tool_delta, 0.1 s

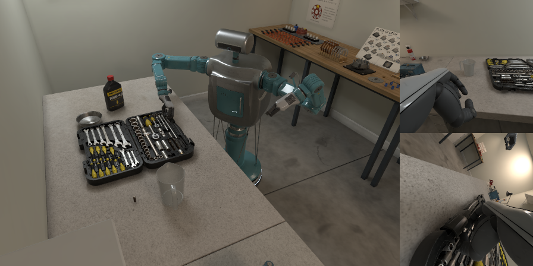R -197 917 1458, -24 93 -29, 64 -7 -76, 5, tips 18 32 106, 18 60 108, 6 44 68. L 319 668 1118, -47 79 39, 63 0 77, 5, tips 18 -32 107, 18 -61 108, 6 -44 74. Base. Camera 1807, 0 57 82, 100 -1 0

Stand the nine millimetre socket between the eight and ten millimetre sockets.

R500500500500500500499t500501500i500500500m500500505 L500500500500500500499t500500500i500501500m500500500 B500500500
